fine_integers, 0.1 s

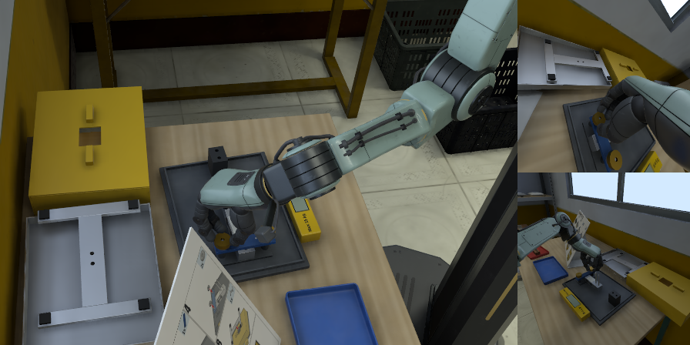R 425 339 74, 0 1 -100, 97 -25 0, 17, tips 14 37 147, 30 76 150, 7 71 148, -14 52 67. Base. Camera 241 959 951, 14 -66 -74, -95 -30 8
42535,33916,7379,-24801,-19214,-128,1699,1390,3738,14742,3013,7644,14981,747,7051,14753,-1405,5197,6718,0,0,0

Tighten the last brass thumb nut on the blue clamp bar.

42620,34213,7369,-25131,-18795,57,1769,1315,3798,14705,3030,7720,14967,747,7241,14757,-1403,5206,6721,8,-1,0
